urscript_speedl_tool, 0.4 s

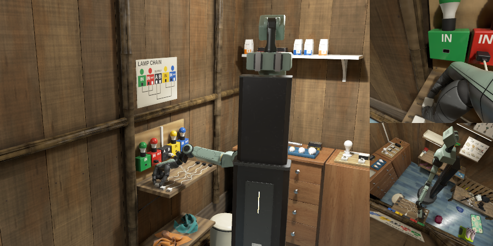R -160 816 1997, -30 79 -54, -88 0 48, 9, tips 19 36 149, 21 75 150, 8 53 78, -13 50 70. Base. Camera 843, 0 22 97, 100 0 0

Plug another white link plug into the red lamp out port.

speedl(in_tool([0.054, -0.016, -0.123, -0.30, 0.00, 0.36]), a=5)
rq_move(255)
set_thumb([0.001, 0.008, -0.004])
set_index([0.003, -0.011, -0.003])
set_middle([0.000, 0.001, -0.003])
set_ring([0.000, 0.003, -0.006])
set_base([0.000, 0.000, 0.000])
